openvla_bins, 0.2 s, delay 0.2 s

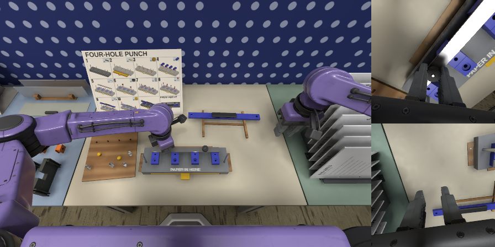R 323 26 577, 0 54 84, -100 0 0, 29. L -82 98 696, 0 54 84, 45 75 -48, 22. Base. Head 0 57. Camera 716, 0 -54 -84

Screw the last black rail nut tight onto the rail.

128 128 128 128 128 128 81 128 128 128 128 128 128 87 128 128 128 128 128
